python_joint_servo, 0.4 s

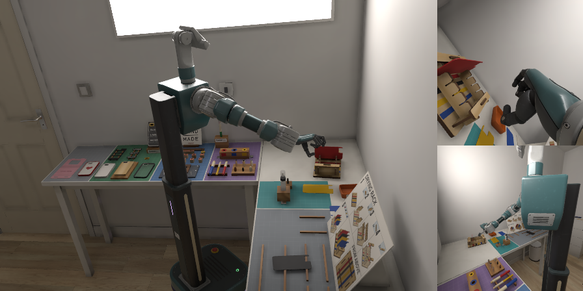R joints 49 57 -87 107 -15 -96 93, 533 -359 150, 28 -63 -73, 74 -34 58, 30, tips 16 15 107, 16 78 108, 6 44 74, -10 40 66, -21 39 59. Torso joints 805. Base. Camera -796 -1478 1115, 49 74 -46, 80 -59 -11
arm.servo_j([0.855, 0.995, -1.525, 1.862, -0.260, -1.675, 1.623])
arm.gripper.move(0.030)
arm.move_thumb(0.016, 0.015, 0.107)
arm.move_index(0.016, 0.078, 0.108)
arm.move_middle(0.006, 0.044, 0.074)
arm.move_ring(-0.010, 0.040, 0.066)
arm.move_little(-0.021, 0.039, 0.059)
torso.move(0.805)
base.move(0.000, 0.000, 0.000)

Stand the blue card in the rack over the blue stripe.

arm.servo_j([0.768, 1.118, -1.288, 1.905, 0.097, -1.752, 1.944])
arm.move_ring(-0.010, 0.041, 0.066)
